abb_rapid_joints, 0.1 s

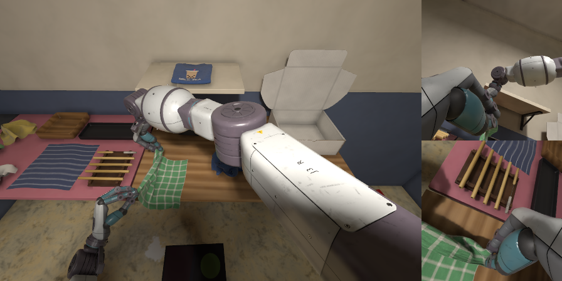R joints 94 -14 -98 38 81 -68 -22, 779 244 879, 0 -52 -85, 27 82 -50, 0, tips 20 50 154, 30 64 155, 6 61 155. L joints -2 9 15 99 152 -47 -87, 538 285 889, 70 -71 -1, -46 -44 -77, 0, tips 18 -50 153, 31 -61 154, 5 -63 155. Torso joints 524. Base. Head 0 43. Camera 165 0 1504, 73 0 -68, 0 -100 0
T_ROB_R: MoveAbsJ [93.6,-13.8,-98.2,38.3,81.0,-68.2,-22.3], vmax, fine, tool0;
T_ROB_R: g_MoveTo 0.0;
T_ROB_R: Set_thumb [20.0,49.7,153.6];
T_ROB_R: Set_index [30.4,64.4,155.2];
T_ROB_R: Set_middle [5.9,61.1,155.0];
T_ROB_L: MoveAbsJ [-2.5,9.3,14.6,99.0,151.9,-46.5,-86.8], vmax, fine, tool0;
T_ROB_L: g_MoveTo 0.0;
T_ROB_L: Set_thumb [18.1,-49.6,153.2];
T_ROB_L: Set_index [30.7,-60.9,154.4];
T_ROB_L: Set_middle [5.1,-62.7,155.5];
Set_torso [524.3];
Set_base [0.0,0.0,0.0];
Set_head [0.0,43.1];

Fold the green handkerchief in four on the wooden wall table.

T_ROB_R: MoveAbsJ [93.0,-12.4,-97.0,39.8,79.4,-68.5,-22.0], vmax, fine, tool0;
T_ROB_R: Set_thumb [22.9,66.5,147.5];
T_ROB_R: Set_index [29.3,52.9,150.7];
T_ROB_R: Set_middle [6.1,56.4,152.3];
T_ROB_L: MoveAbsJ [-1.6,8.4,14.6,97.9,150.6,-49.3,-90.0], vmax, fine, tool0;
T_ROB_L: g_MoveTo 0.3;
T_ROB_L: Set_thumb [23.0,-66.0,147.7];
T_ROB_L: Set_index [29.3,-50.6,150.8];
T_ROB_L: Set_middle [5.8,-55.6,152.4];
Set_base [-0.2,0.0,0.0];
Set_head [-0.2,43.1];
